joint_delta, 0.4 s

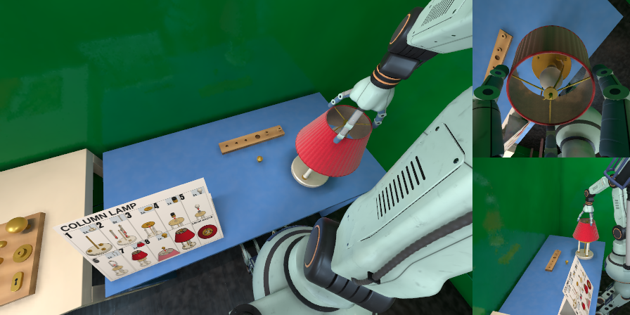R joints 43 2 117 7 55 129, 280 -253 351, 1 0 -100, -100 -8 -1, 142, tips 0 -81 147, 69 38 147, -69 39 147. Torso joints 280. Base. Head -18 61. Camera 35 189 793, 46 -15 -87, -31 -95 0

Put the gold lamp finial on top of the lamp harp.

R498483481497536493482t500511499i491497499m509496499 B500500500 E501500
